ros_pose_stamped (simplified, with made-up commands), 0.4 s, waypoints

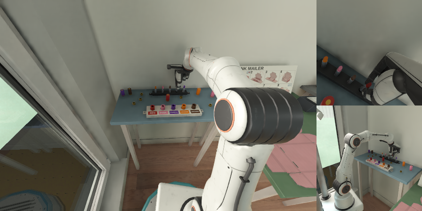R 734 122 70, 4 1 -100, 98 17 4, 0, tips 21 48 176, 23 78 178, 9 61 97, -14 58 86, -30 58 78. Base. Camera 25 168 515, 73 10 -67, 13 -99 0
pose: {position: {x: 0.7343, y: 0.1216, z: 0.0703}, orientation: {x: 0.643, y: 0.766, z: 0.019, w: 0.012}}
gripper: {position: 0.0004}
thumb: {thumb_x: 0.0211, thumb_y: 0.0482, thumb_z: 0.1763}
index: {index_x: 0.0229, index_y: 0.0784, index_z: 0.1785}
middle: {middle_x: 0.0090, middle_y: 0.0614, middle_z: 0.0967}
ring: {ring_x: -0.0140, ring_y: 0.0575, ring_z: 0.0863}
little: {little_x: -0.0297, little_y: 0.0575, little_z: 0.0776}
base: {forward: 0.0000, left: 0.0000, turn_left: 0.000}

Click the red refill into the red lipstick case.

pose: {position: {x: 0.6801, y: 0.1600, z: 0.1079}, orientation: {x: 0.643, y: 0.766, z: 0.018, w: 0.012}}
gripper: {position: 0.0000}
thumb: {thumb_x: 0.0223, thumb_y: 0.0607, thumb_z: 0.1725}
index: {index_x: 0.0248, index_y: 0.0653, index_z: 0.1738}
middle: {middle_x: 0.0090, middle_y: 0.0616, middle_z: 0.0914}
ring: {ring_x: -0.0139, ring_y: 0.0587, ring_z: 0.0810}
little: {little_x: -0.0301, little_y: 0.0587, little_z: 0.0736}
base: {forward: 0.0000, left: -0.0001, turn_left: 0.000}
